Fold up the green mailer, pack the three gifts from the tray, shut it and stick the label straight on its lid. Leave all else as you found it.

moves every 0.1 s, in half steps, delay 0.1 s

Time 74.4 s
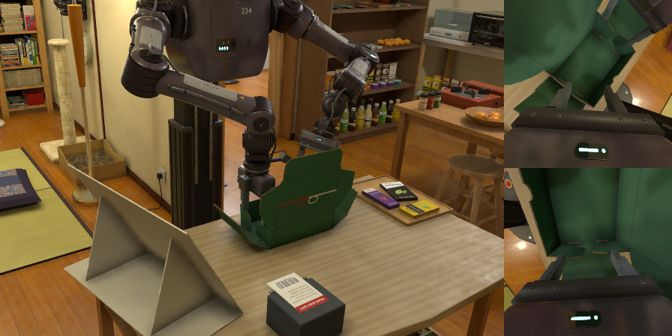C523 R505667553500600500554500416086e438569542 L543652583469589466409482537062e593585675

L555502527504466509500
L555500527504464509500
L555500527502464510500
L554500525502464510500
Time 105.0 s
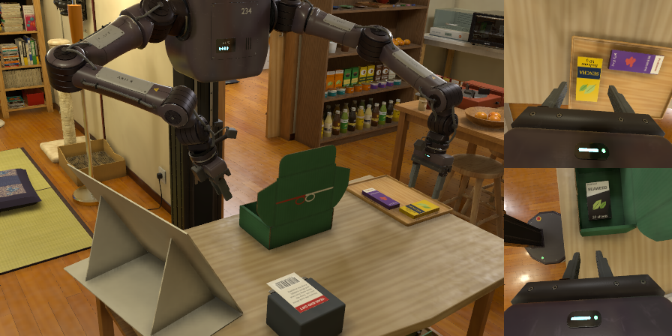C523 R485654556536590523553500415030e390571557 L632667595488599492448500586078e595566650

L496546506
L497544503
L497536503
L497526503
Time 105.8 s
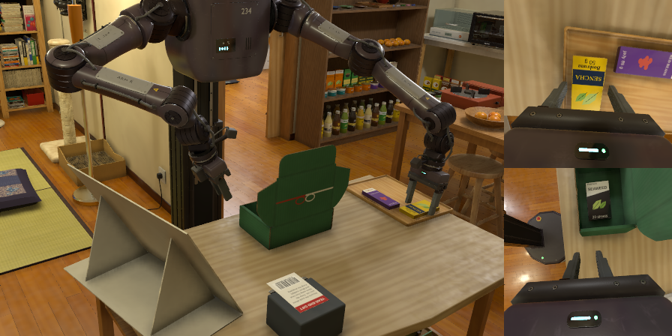C523 R485654556536590523553500415030e390571557 L632680595487599492448500586078e588576642

hold
hold
hold
L495496504499500498496
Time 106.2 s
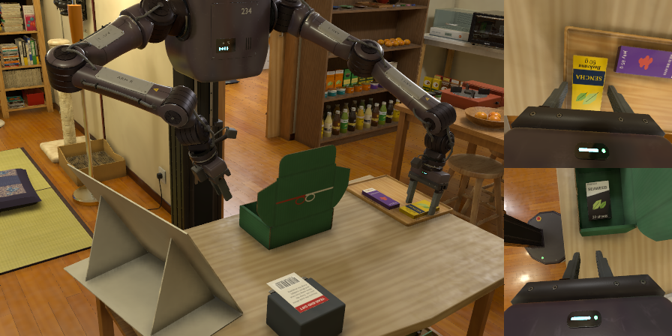C523 R485654556536590523553500415030e390571557 L632680595487599493448500586074e587576641

hold
L496498506500500500496
hold
L494496502500500500496
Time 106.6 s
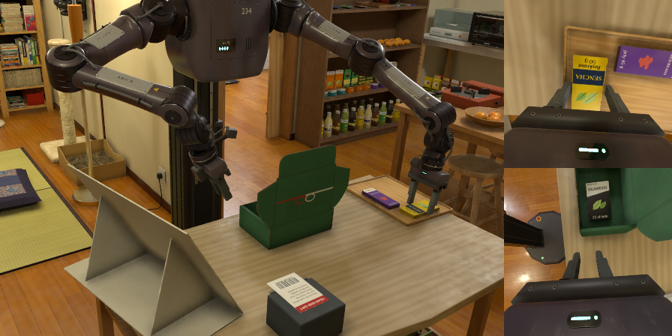C523 R485654557536590523553500415030e390571557 L632680595488599492448500586066e588576642

hold
L495496504500500500496
Le499498498
L495498504500500500496
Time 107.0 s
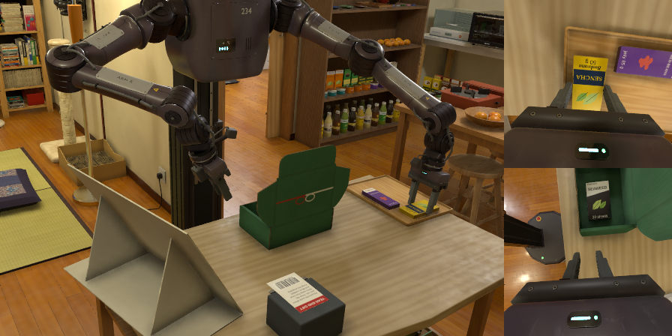C523 R485654556536590523553500415030e390571557 L632680595488599493448500586060e587576641

hold
hold
hold
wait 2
L493498505
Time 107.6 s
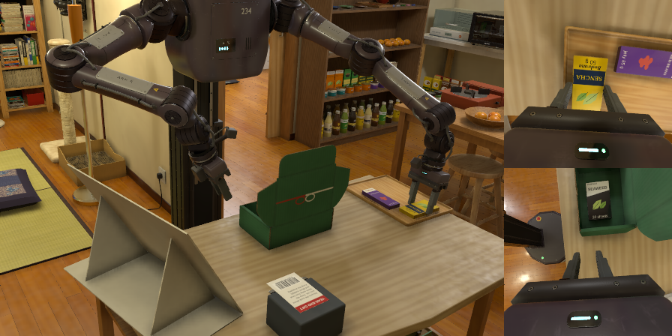C523 R485654556536590523553500415030e390571557 L632680595488599493448500586059e588575641

hold
hold
L494452507
L490406506
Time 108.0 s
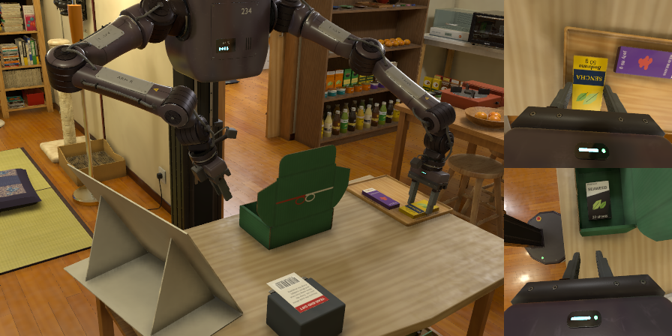C523 R485654556536590523553500415030e390571557 L631680595487599493448499586059e588575642

L474394506
L447414509
L421446509500502500500
L400478509
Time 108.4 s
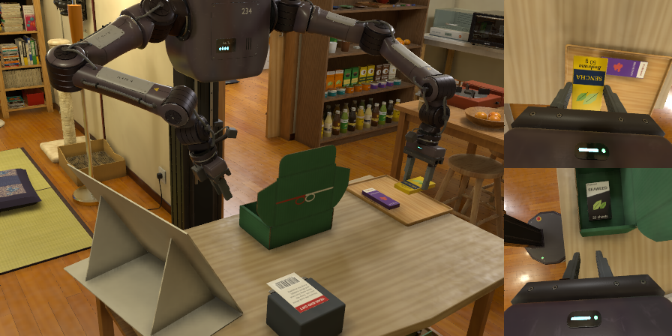C523 R485654557536590523553500415030e389571557 L624659597488599492448501586059e599563660

L389494510e505496543
L390494512
L391494513
L391496509
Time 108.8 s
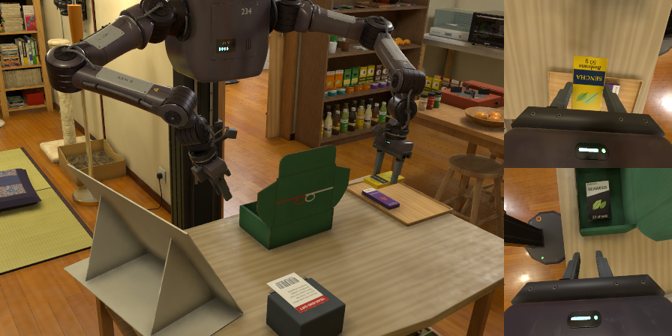C523 R485654556536590523553500415030e390571557 L600658599489599493449500586059e600562672

L392496500
L393494488501502502500
L397496472
L402496457e490514435
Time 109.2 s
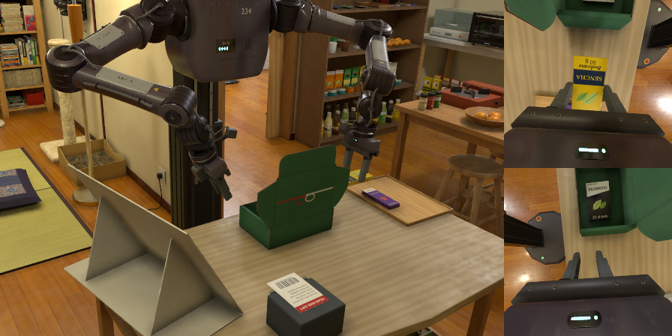C523 R485654556536590523553500415030e390571557 L576657598488599493449500586059e600564672

L403496450e485512424
L404498447e479516418
L408500445
L408500445
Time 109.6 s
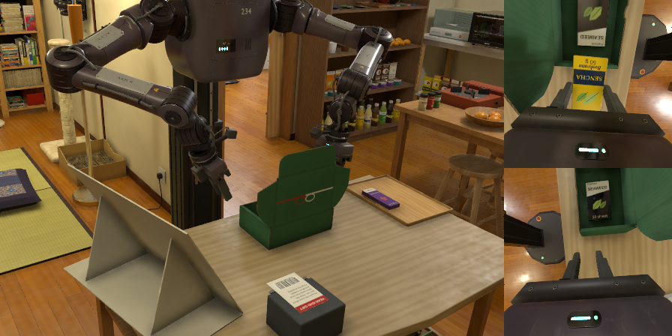C523 R484654556536590523553500415030e390571557 L555657586488599493450499586059e597568656

L408500445
L410506447
L419528452
L431552460
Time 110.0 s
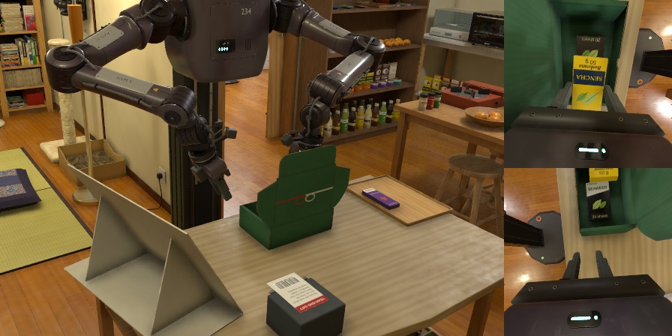C523 R484654556536590523553500415030e390571557 L535659574488599493450499586059e587572638

L458570477
L484576492e470530485
L498562501e482520494
L502538504
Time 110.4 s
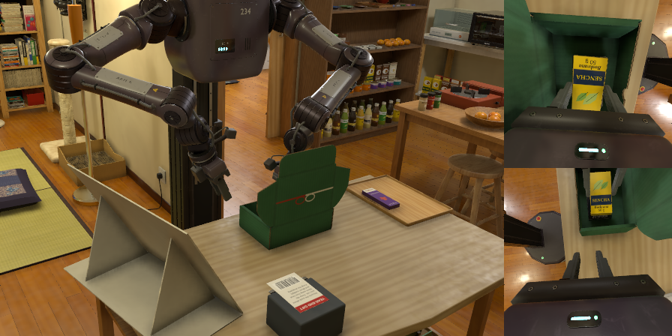C523 R484654556536590523553500415030e390571557 L526674569488599494450499586059e577579629

L502516504
L502504504
hold
hold
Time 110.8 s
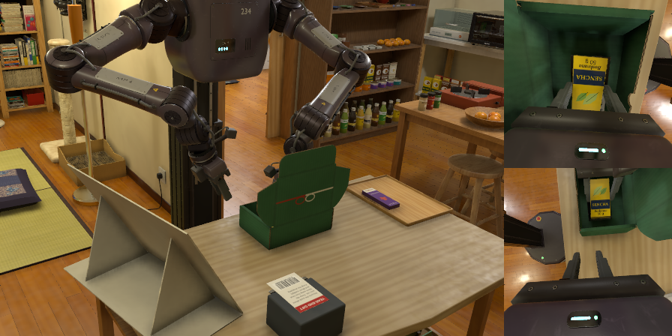C523 R484654556536590523553500415030e390571557 L526678569488599493450500586059e576581629

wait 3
L505498502
L507498501
hold
hold
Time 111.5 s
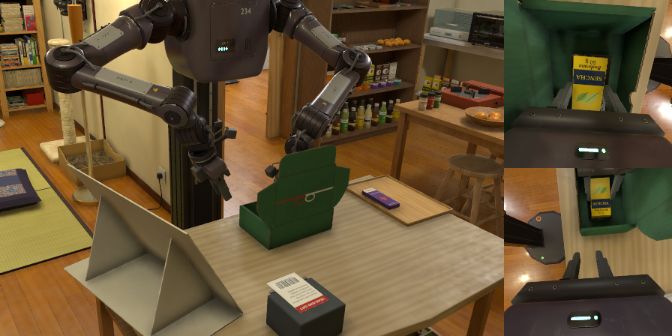C523 R484654556536590523553500415030e390571557 L527678569488599493450500586059e576581630

hold
L499500503500500500515
hold
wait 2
L501498502
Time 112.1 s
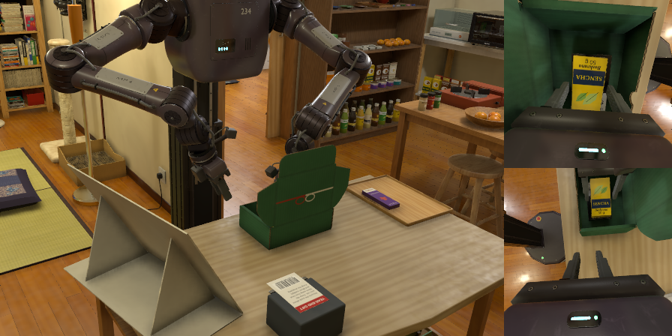C523 R484654556536590523553500415030e390571557 L527678569488599493450500586074e576581630

hold
L502478504
L504434505
L513410510499496498500
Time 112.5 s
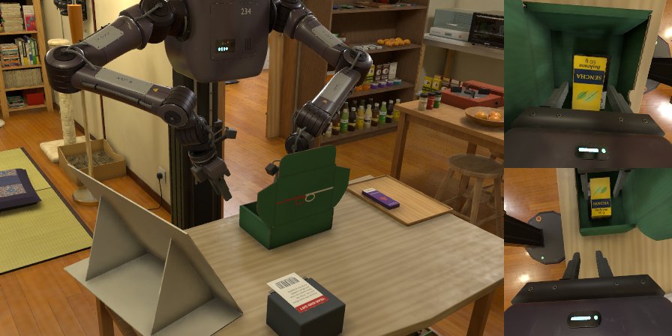C523 R484654556536590523553500415030e390571557 L527674569488599493450499586074e577581630

L526422520500488500500
L538446529500478500500
L549468534500470500500
L554484536500466500500
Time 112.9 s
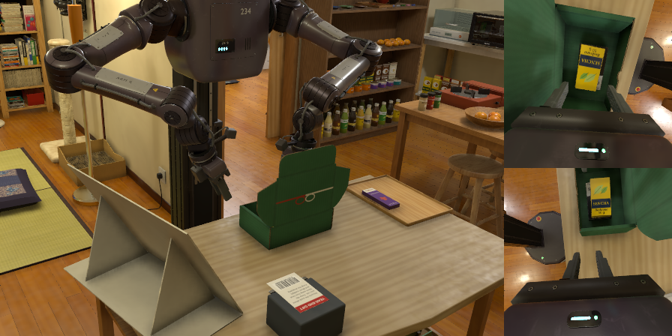C523 R484654556536590523553500415030e390571557 L534659573489599491439500579074e584574635

L560494540500464500500
L561498542501462502500e530492557
L563498541500462500500
L562500539500464500496
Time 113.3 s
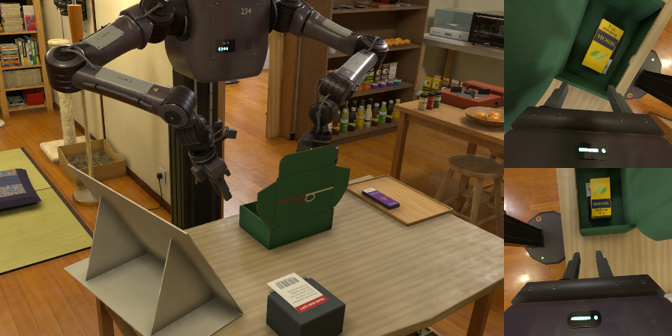C523 R484654556536590523553500415030e390571557 L547658581492599489419500559074e592573648

L562502539500464500500
L564504538500464500500
L563508536500464500500
L565510536500464500500
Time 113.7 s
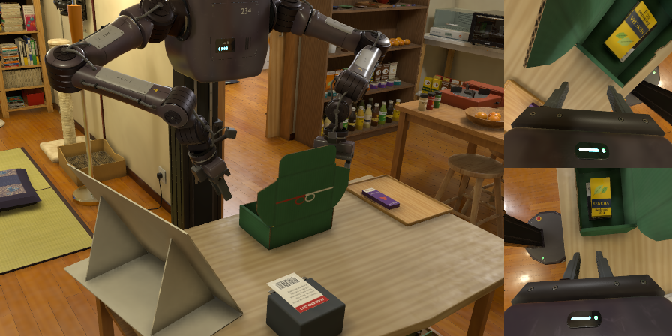C523 R484654556536590523553500415030e390571557 L562659589495599487406500534072e597572661

L565510536500464500496
L565510536500464500500
L564510534500464500497e505488539
L564510534500464500500e504488535
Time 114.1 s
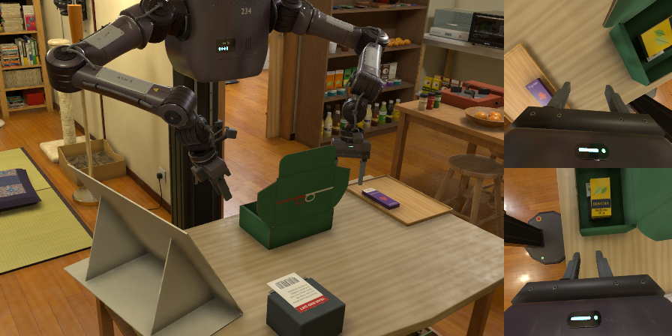C523 R485654556536590523553500415030e390571557 L576661597499599486400500507063e598570673

L563508532500464500500e502490532
L562510535500464500500
L564510534499464498500
L563510536499464498500
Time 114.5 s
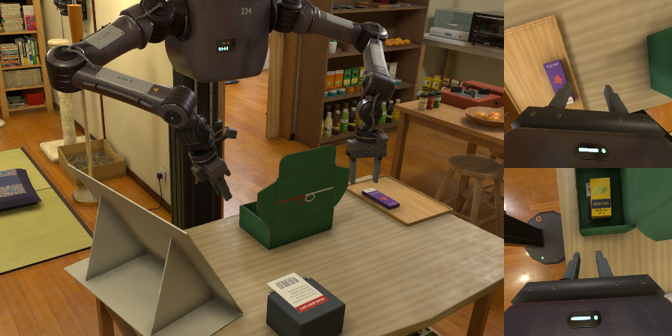C523 R485654556536590523553500415030e390571557 L591664604503599486402500479063e599568681

L562510535500464500500
L554508530500468500500
L540506522500476500500
L525502513500486500500
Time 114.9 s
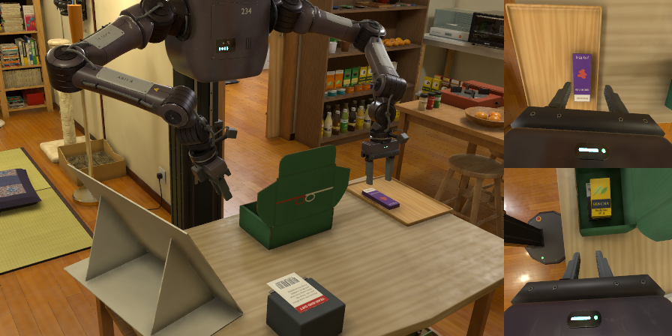C523 R485654556536590523553500415030e390571557 L604666610506599488411500454063e599567687

L511500506499494498500
hold
hold
hold
hold
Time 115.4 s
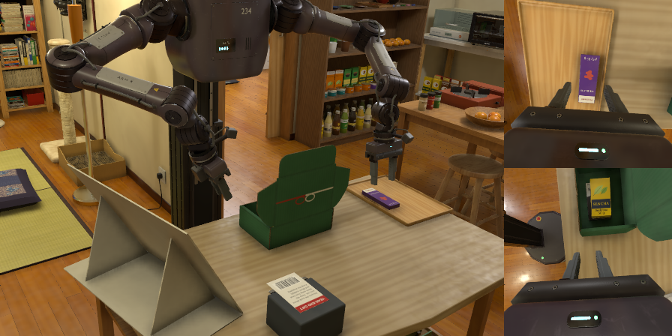C523 R485654556536590523553500415030e390571557 L606666611507599488413500450063e599567688

hold
L496498500
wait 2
L498498501
hold
L498500501
L499518503
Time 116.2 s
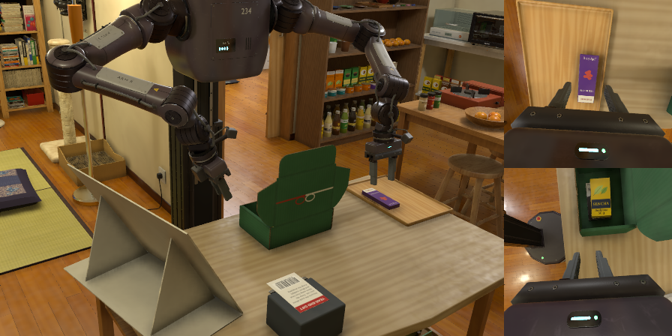C523 R485654556536590523553500415030e390571557 L606666611507599488413500451063e599567688

L500538504
L500546504
L498546501
L498538501
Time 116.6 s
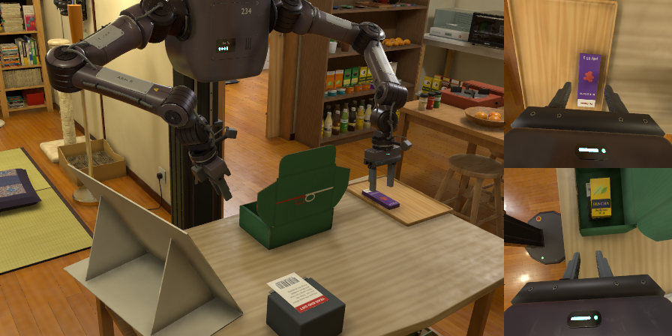C523 R485654556536590523553500415030e390571557 L606673611507599488413500451063e598569686

L499528503
L499514503500498500500
hold
L498498501500500500500
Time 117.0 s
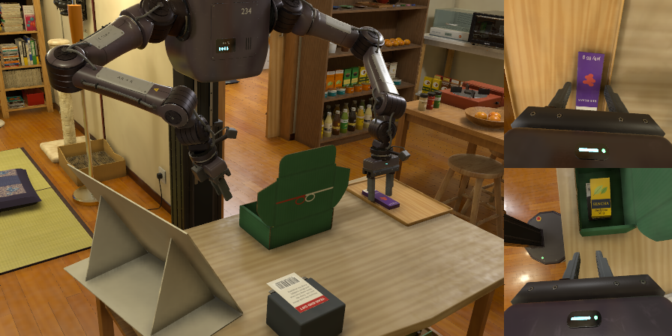C523 R485654556536590523553500415030e390571557 L606680612507599488413500450063e597572684

L498498501500500500496
hold
hold
hold
L498498501500500500496
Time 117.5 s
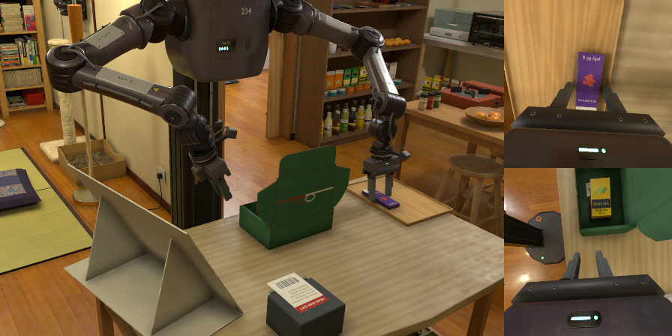C523 R485654556536590523553500415030e390571557 L606680611507599488413500450059e597572684

hold
L501498502500500500496
hold
L498498501500500500496
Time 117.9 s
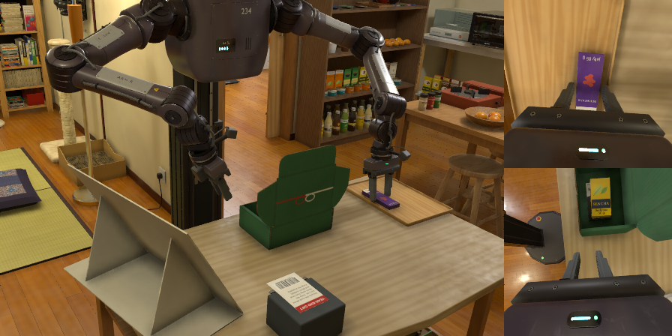C523 R485654556536590523553500415030e390571557 L606680611507599488413500450052e597572684

hold
L498498501499500498496
hold
L499500503500500500496
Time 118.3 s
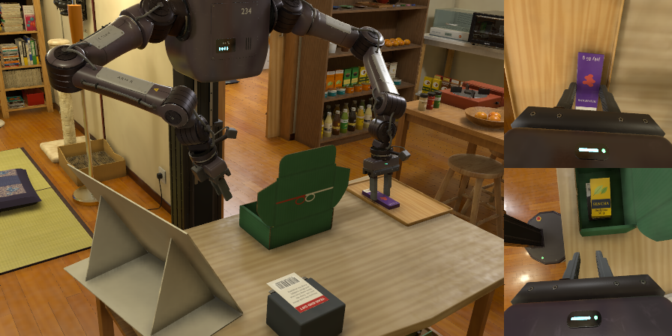C523 R485654556536590523553500415030e390571557 L606680611507599488413500450045e597572684

hold
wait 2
L499470503500512500500e505482502
L499440503500524500500
L500434500500530500500
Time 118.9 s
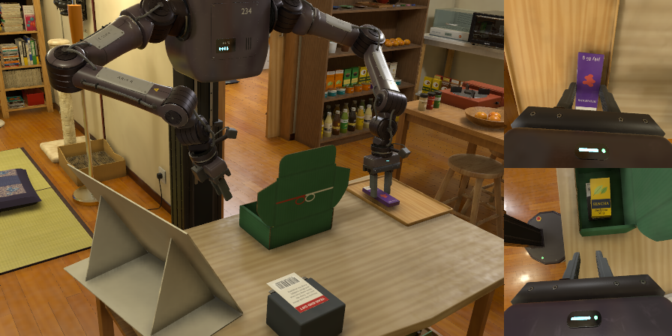C523 R485654556536590523553500415030e390571557 L606676611506599487410500456045e598571685

L496444502500534500500
L493450499500536500500
L490456496500536500500
L483464490500536500500
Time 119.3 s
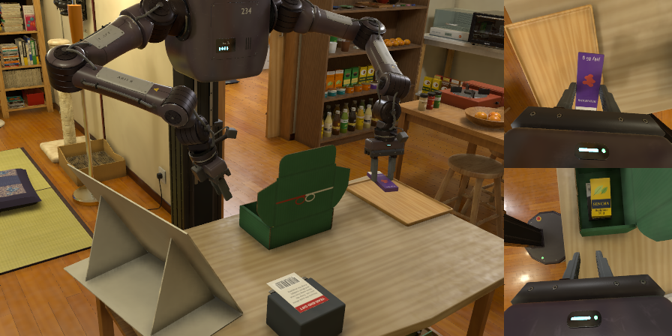C523 R485654556536590523553500415030e390571557 L605664611503599486402500480045e599565689

L476472489500536500500
L466482486500536500500
L460488482500536500500
L455492480500536500500
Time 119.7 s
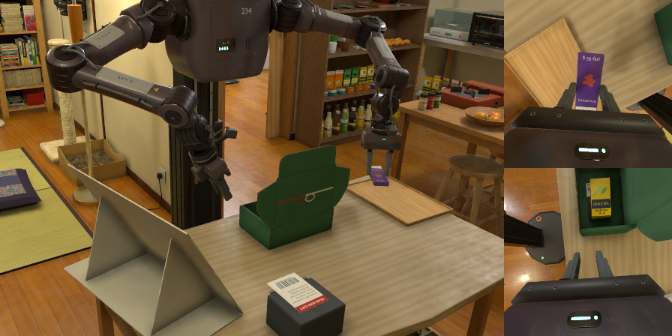C523 R485654556536590523553500415030e390571557 L599659608499599486400500508045e599564688

L451494477500536500500
L452496479500536500500e503502466
L452496479500536500500
L454496478500536500500
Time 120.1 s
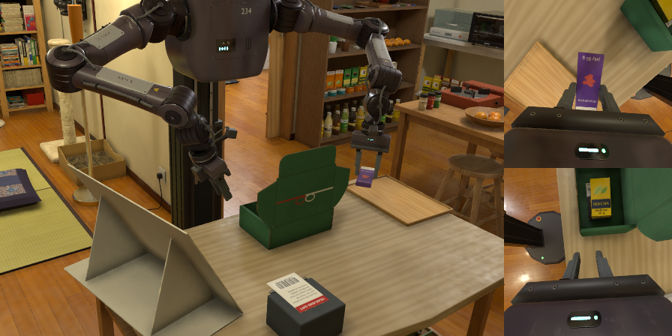C523 R485654556536590523553500415030e390571557 L589658603495599487407500536045e600564682

L452496479500536500500
L452496479500536500500
L452496479500536500500
L454496478500534500500
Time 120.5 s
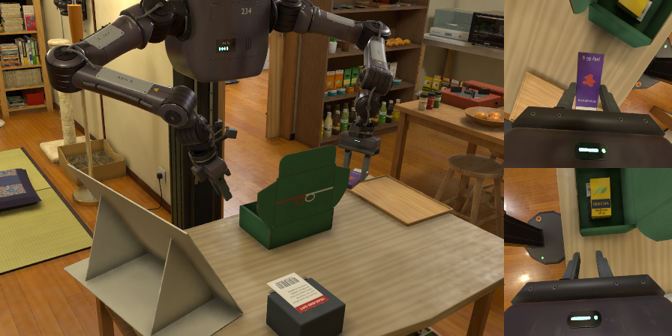C523 R485654556536590523553500415030e390571557 L579657598492599489420500561045e600566675

L454496478500534500500
L454496478500536500500
L451496477498536501500
L442496470498528501500
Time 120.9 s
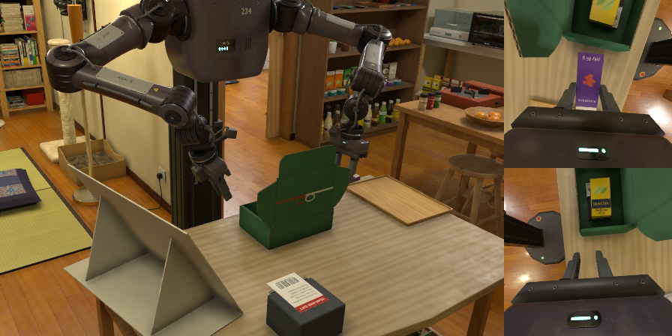C523 R485654556536590523553500415030e390571557 L568657593489599492440500580045e599567667

L431498464500518500500e485504433
L420500455500508500500e476510423
L413500448e466520419
L408502447e458520416
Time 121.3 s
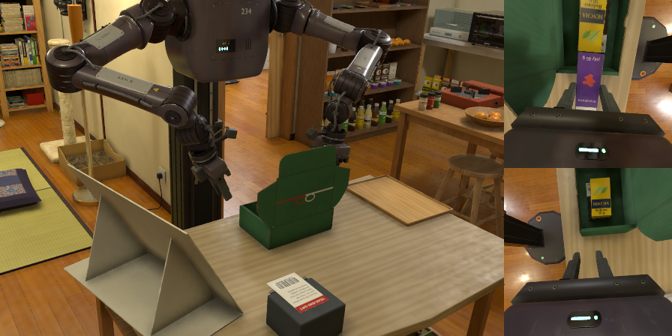C523 R484654556536590523553500415030e390571557 L552657584488599493450500587045e595569653

L410502447
L416516451
L423534456
L449556472
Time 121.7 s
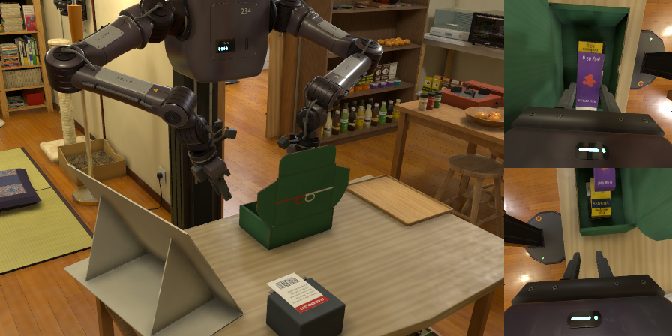C523 R484654556536590523553500415030e390571557 L532660572488599493450500587045e585574636

L476568489
L493558499
L499536503
L502516504
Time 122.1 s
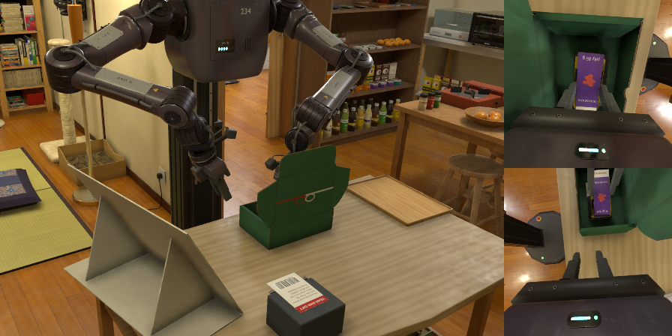C523 R484654556536590523553500415030e390571557 L527673569488599493450500586045e577581631

hold
hold
hold
hold
L501500502500502500514
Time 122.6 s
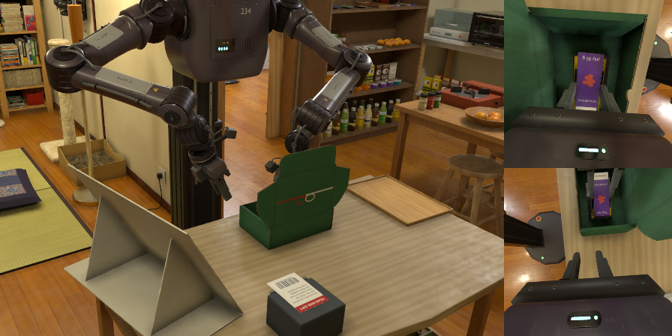C523 R484654556536590523553500415030e390571557 L527674569488599493450500586045e577581631

hold
L501500502500500500500
hold
hold
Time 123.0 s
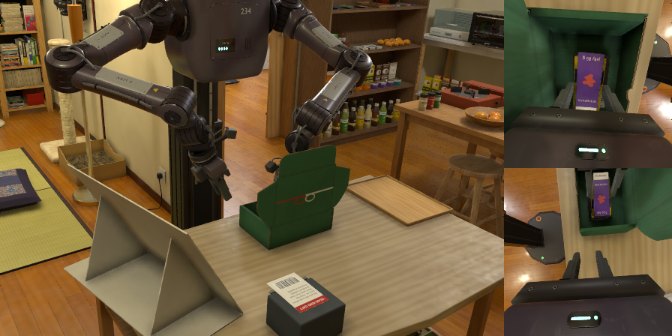C523 R484654556536590523553500415030e390571557 L527675569488599493450500587058e576581630

L500498504
L500490504
L502452504
L508412508498500501500e526460504
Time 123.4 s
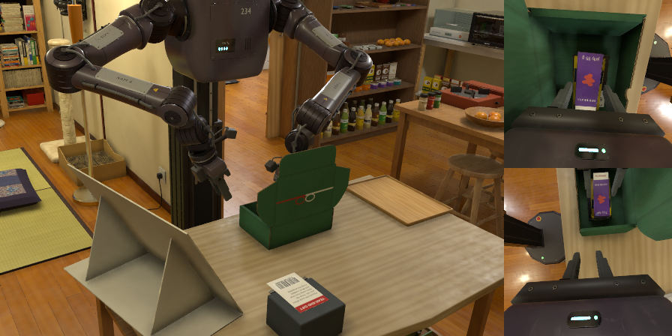C523 R484654556536590523553500415030e390571557 L527673569488599493450500587059e577581631

L525406522494498511500e551460539
L542420539490498522500e569470582
L558434551486498528500
L566442555483498531500
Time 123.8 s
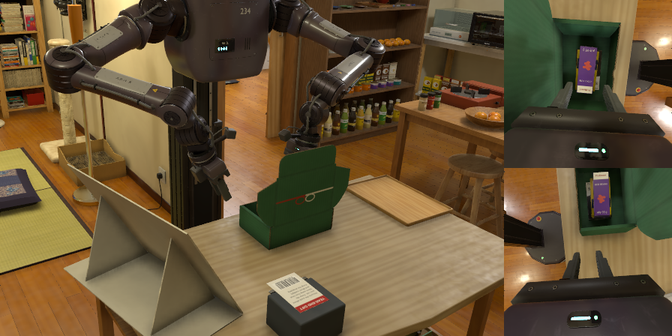C523 R484654556536590523553500415030e390571557 L534654574478597487449500586059e588574640

L573444545483498533500
R501498497502500499516 L574438527483498533500
R511498474507500491500 L575434508482496534500
R524498449512500482500 L573432489482496534496
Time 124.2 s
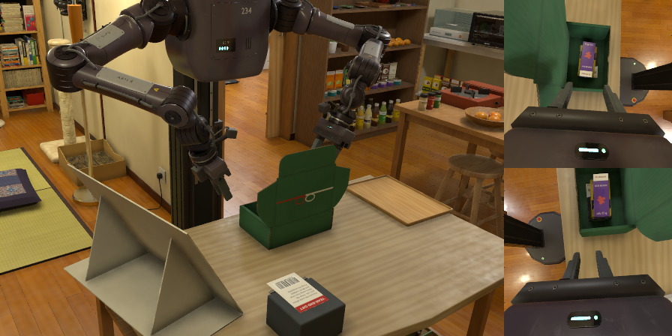C523 R485653556537590524553500416030e390571557 L550640582456586475448498585059e599569668

R529500440515500479500 L561432470482498534500
R531498439514500477500 L541434453482498534500
R530498442514500477500 L513444438483496533500
R528498443514500477500 L486460430485496530500
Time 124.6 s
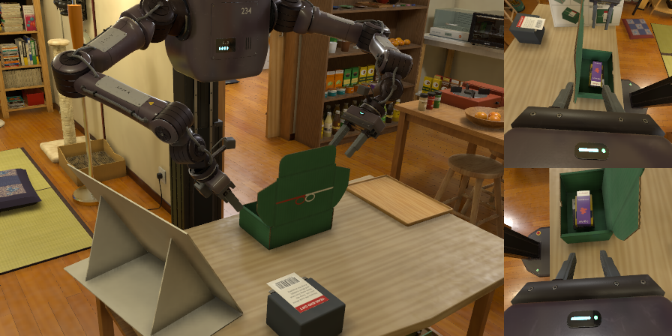C523 R492653542551579533554500416046e394574555 L562626574436567463446496584055e600566675

R528496443512500478500 L457498433491498519500
R529496440512500478500 L440528445496500506460
R530498442515500479500 L453524472495500498460
R531498444515500479500 L478508500494498496460
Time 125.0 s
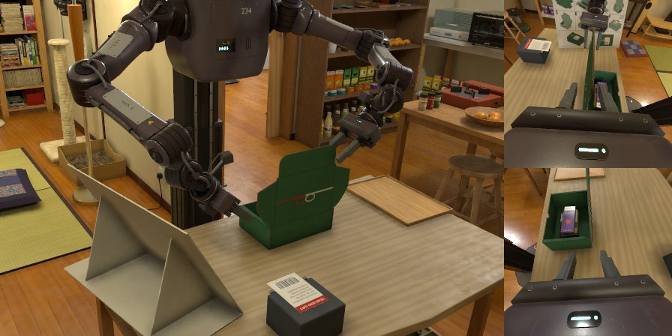C523 R498653528564565541554500416046e403578552 L552627560429557459447495584033e597572665

R534500457513500479500 L496498510494498496500
R543500473511500480500 Le503494501
R553504497
R555508522501502497500
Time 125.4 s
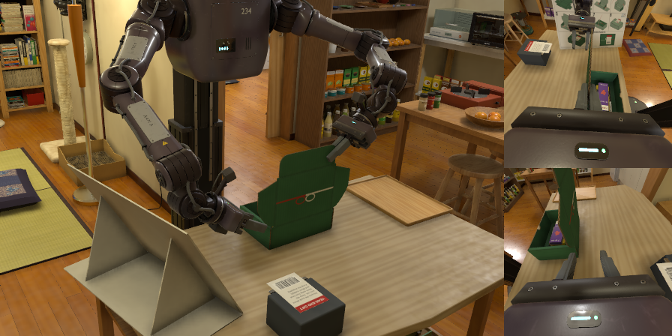C523 R507654520573550547554500416046e423580547 L551627561431557456446499584002e597572667

R519508546
R481502558
R473498555
R487496551e456506514
